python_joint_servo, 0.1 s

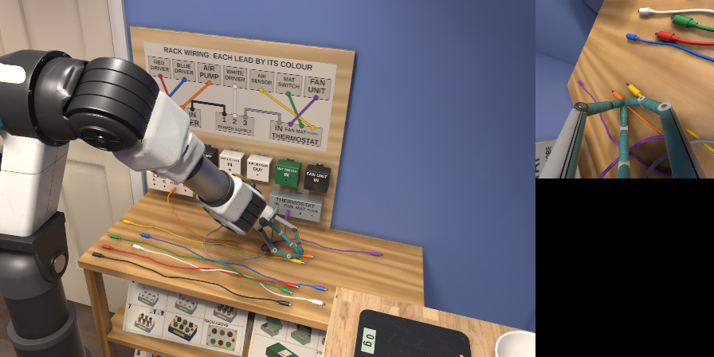R joints 34 25 -64 55 10 -92 -47, 540 -464 762, -6 -74 -67, 6 67 -74, 1, tips 0 -7 200, 7 2 200, -6 2 200. Torso joints 513. Base. Camera -521 -507 1629, 86 12 -50, 17 -99 4
arm.servo_j([0.601, 0.429, -1.111, 0.952, 0.176, -1.605, -0.815])
arm.gripper.move(0.001)
arm.move_thumb(0.000, -0.007, 0.200)
arm.move_index(0.007, 0.002, 0.200)
arm.move_middle(-0.006, 0.002, 0.200)
torso.move(0.513)
base.move(0.000, 0.000, 0.000)

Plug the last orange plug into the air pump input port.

arm.servo_j([0.600, 0.437, -1.107, 0.970, 0.177, -1.617, -0.820])
arm.gripper.move(0.000)
arm.move_thumb(0.000, -0.006, 0.199)
arm.move_index(0.001, 0.001, 0.200)
arm.move_middle(-0.001, 0.001, 0.199)
